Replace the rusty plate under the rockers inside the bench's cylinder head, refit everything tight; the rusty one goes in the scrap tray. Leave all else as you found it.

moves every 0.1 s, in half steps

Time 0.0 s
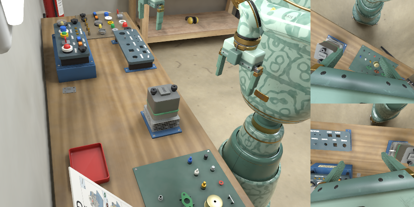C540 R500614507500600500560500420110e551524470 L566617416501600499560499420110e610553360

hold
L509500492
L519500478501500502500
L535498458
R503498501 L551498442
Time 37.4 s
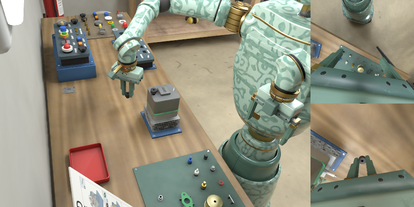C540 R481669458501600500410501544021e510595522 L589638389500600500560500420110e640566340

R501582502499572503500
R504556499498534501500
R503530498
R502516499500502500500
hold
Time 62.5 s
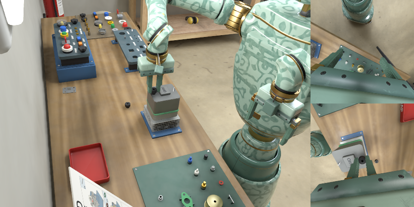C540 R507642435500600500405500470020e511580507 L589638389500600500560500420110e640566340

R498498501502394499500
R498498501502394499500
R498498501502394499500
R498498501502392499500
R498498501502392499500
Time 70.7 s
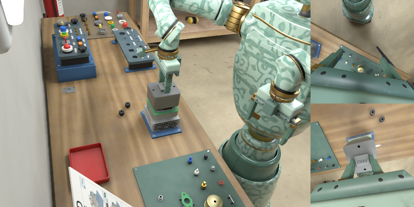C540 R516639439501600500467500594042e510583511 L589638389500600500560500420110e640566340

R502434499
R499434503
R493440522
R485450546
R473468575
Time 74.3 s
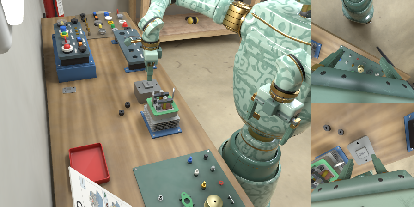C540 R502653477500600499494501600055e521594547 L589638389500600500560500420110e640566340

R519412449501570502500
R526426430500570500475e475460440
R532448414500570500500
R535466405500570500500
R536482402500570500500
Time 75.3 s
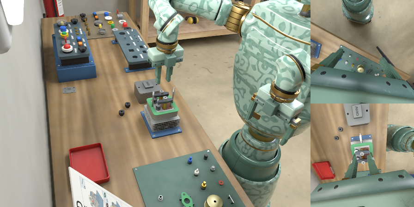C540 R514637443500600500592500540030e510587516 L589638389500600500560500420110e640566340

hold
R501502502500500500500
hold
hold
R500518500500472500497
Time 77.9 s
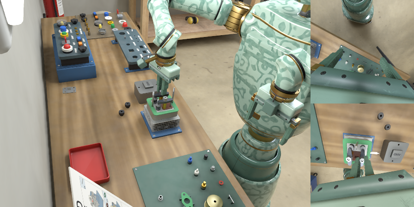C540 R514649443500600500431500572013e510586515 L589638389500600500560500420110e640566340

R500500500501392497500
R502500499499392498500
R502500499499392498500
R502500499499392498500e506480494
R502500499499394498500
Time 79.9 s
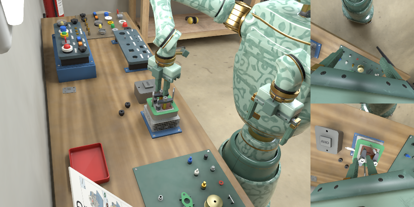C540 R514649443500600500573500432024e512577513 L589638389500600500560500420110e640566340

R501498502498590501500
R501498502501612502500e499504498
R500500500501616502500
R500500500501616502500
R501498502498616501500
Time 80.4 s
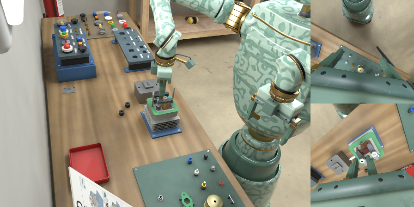C540 R514649443500600501489501401024e512578513 L589638389500600500560500420110e640566340

R501500502498614501500
R500500500499614503500
R500500500501616502500
R502498499501616502500e498506501
R501500502499616503500
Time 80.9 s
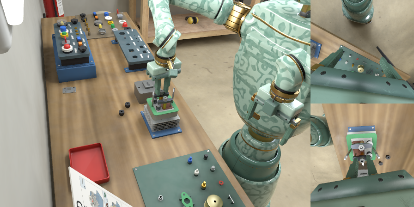C540 R514649443500600501408501460024e511582514 L589638389500600500560500420110e640566340

R501500502499616503500
R500500500498616501500
R500498500498616501500
R503500501501616502500
R503500501501616502500e498508501
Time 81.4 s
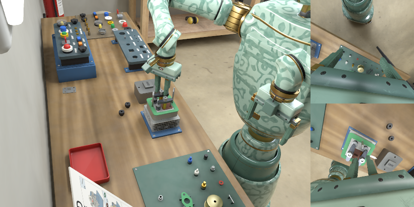C540 R514649443500600500420500559024e510585515 L589638389500600500560500420110e640566340

R502500499501614502500
R500498500498614501500
R500500500499616503500
R500498500501608502500
R502498499500570500500
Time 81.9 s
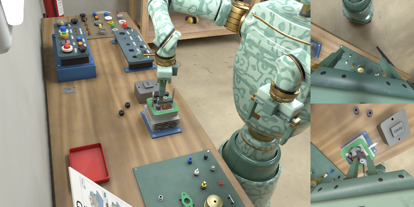C540 R514650443500600500509500600024e510589515 L589638389500600500560500420110e640566340

hold
R501500502
R501500502500500500476
hold
hold
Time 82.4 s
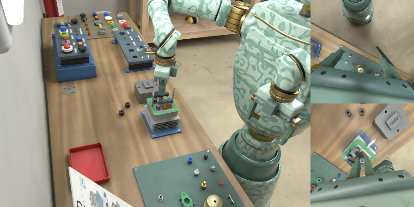C540 R514649443500600500521500598013e510589516 L589638389500600500560500420110e640566340

hold
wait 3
R500500500500452500500
R500500500500406500500
R500500500500386500500
R500500500501386497500e503478493
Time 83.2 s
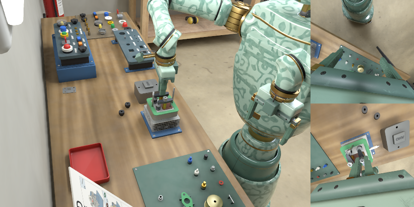C540 R514649443500600500469500595013e510588515 L589638389500600500560500420110e640566340

R500500500501384497500
R500500500499384498500
R500500500499384498500
R500500500499384498500
R502500499499384498500
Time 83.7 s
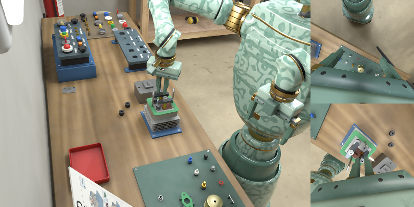C540 R514649443500600500402500520013e511583515 L589638389500600500560500420110e640566340

R502500499501384497500
R502500499501384497500
R502500499501384497500
R502498499501384497500
R502498499501384497500e503484498
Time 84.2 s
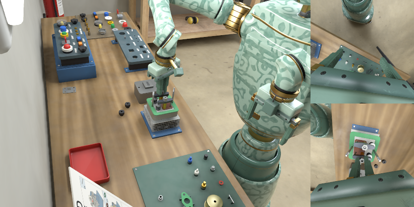C540 R514649443500600500434500425013e511580514 L589638389500600500560500420110e640566340

R502498499501386497500
R503500501501386497500
R503498501501384497500
R503498501501384497500
R503498501501384497500
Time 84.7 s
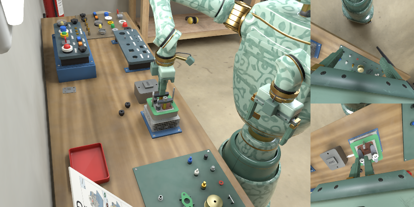C540 R514649443499600500531500405013e512578514 L589638389500600500560500420110e640566340

R501498502501392497500
R501498502502430499500
hold
hold
hold
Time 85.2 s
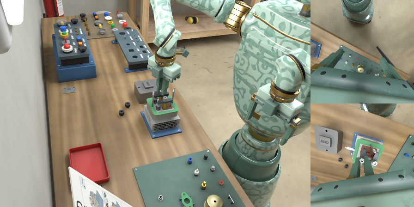C540 R514649443500600500574500433013e512577513 L589638389500600500560500420110e640566340

R501500502500500500511
hold
hold
hold
R500498500501524502500
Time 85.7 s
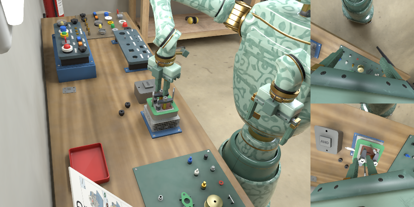C540 R514649443500600500573500432024e512577514 L589638389500600500560500420110e640566340

R500498500501566502500
R502498499500598500500e499504498
R501500502500610500500
R501500502499612503500
R501500502499612503500
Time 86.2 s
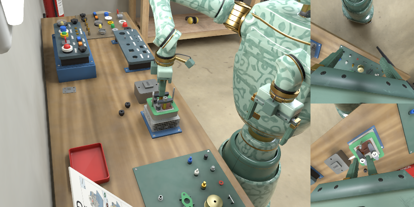C540 R514649443499600500493500400024e512578514 L589638389500600500560500420110e640566340

R502500499500612500500
R500498500500610500500
R500498500499610503500e499502503
R503500501499612503500
R503500501499612503500
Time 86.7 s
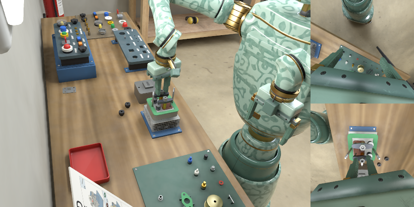C540 R514649443500600500412500453024e511580514 L589638389500600500560500420110e640566340

R500500500500610500500
R500500500500610500500
R500498500501612502500
R503500501501612502500
R503500501499610503500
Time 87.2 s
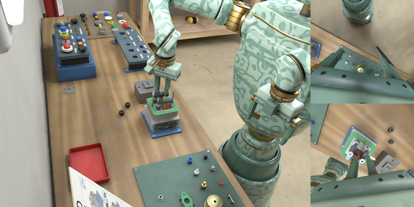C540 R514649443501600500413500549024e510584514 L589638389500600500560500420110e640566340

R501500502499610503500
R500498500499612503500e498510501
R500498500500612500500
R500500500500610500500
R500500500501610502500
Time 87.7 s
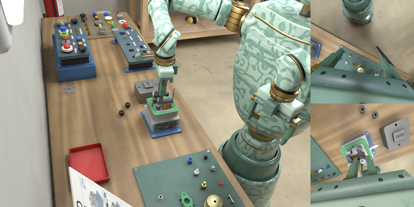C540 R514650443501600500495500600024e510588515 L589638389500600500560500420110e640566340

R503500501501612502500
R503498501499612503500e499510498
R501500502499610503500
R500498500499610503500
R500500500500612500500
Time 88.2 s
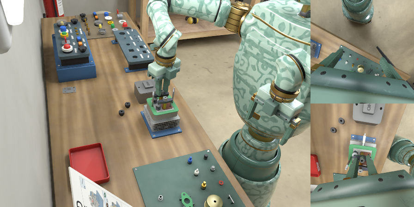C540 R514649443499600500582501558024e509591516 L589638389500600500560500420110e640566340

R500500500500588500500
R501500502500544500500
R501498502500512500500
hold
R500500500500500500476
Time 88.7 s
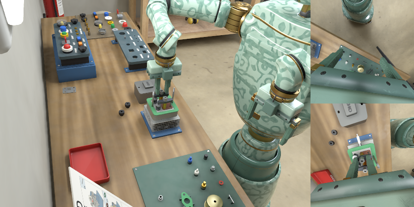C540 R514649443500600500595500531019e509593516 L589638389500600500560500420110e640566340

hold
hold
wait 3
R502500499500454500500
R502500499500410500500
R502500499499390498500
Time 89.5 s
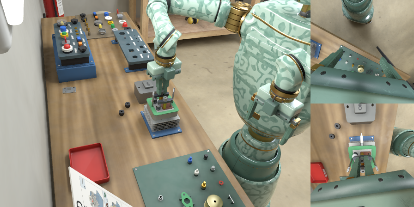C540 R514649443500600500581500558013e509592516 L589638389500600500560500420110e640566340

R502500499501390497500e502478496
R500500500501388497500
R500500500501388497500
R500500500500390500500
R500500500499390498500
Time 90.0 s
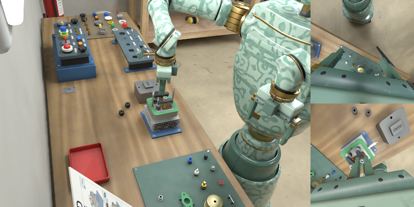C540 R514649443500600500494500600013e510588515 L589638389500600500560500420110e640566340

R500500500499388498500
R500500500500388500500
R500500500500388500500
R502500499502390499500
R502500499502390499500
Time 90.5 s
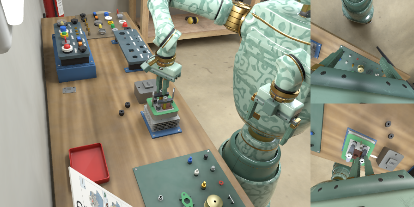C540 R514649443500600500413500549013e510585515 L589638389500600500560500420110e640566340

R502500499501388497500e502484496
R500500500501388497500
R500500500499388498500
R500500500499388498500
R502500499501390497500
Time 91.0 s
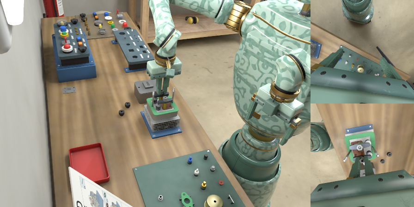C540 R514649443500600500412500452013e511581514 L589638389500600500560500420110e640566340

R502500499501390497500
R502500499501388497500
R502500499501388497500
R501500502501388497500
R501500502501390497500
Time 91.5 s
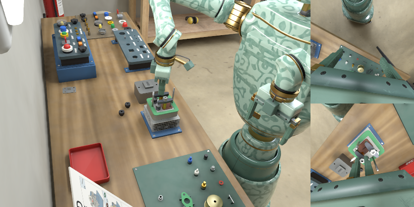C540 R514649443499600500494500400013e512579514 L589638389500600500560500420110e640566340

R501500502501390497500e504484499
R501500502501388497500
R501500502501396497500
R501500502502434499500
R501500502500474500500
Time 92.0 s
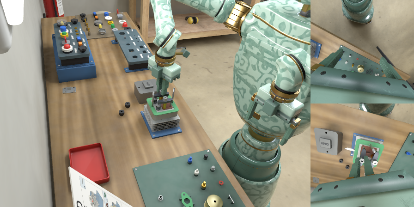C540 R514649443500600500573500432013e512576513 L589638389500600500560500420110e640566340

hold
hold
R501500502500502500511
hold
hold
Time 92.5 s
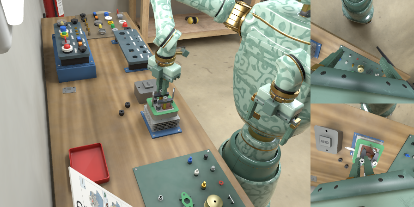C540 R514649443500600500574500433013e512576513 L589638389500600500560500420110e640566340

hold
hold
hold
R500498500500506500500
R502498499500544500500
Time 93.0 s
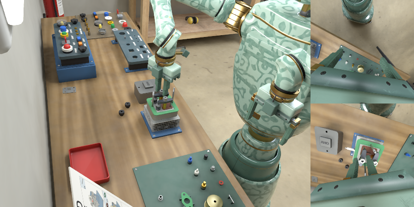C540 R514649443500600500571500429024e512576513 L589638389500600500560500420110e640566340

R502498499501586502500
R500500500501606502500
R500500500499610503500
R501500502498612501500
R501498502498612501500
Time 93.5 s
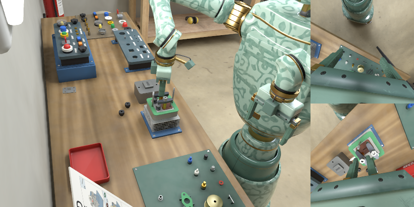C540 R514649443500600500483500402024e512579514 L589638389500600500560500420110e640566340

R500498500500612500500e499502503
R500500500501610502500
R502500499501610502500
R503498501499612503500
R501500502499612503500
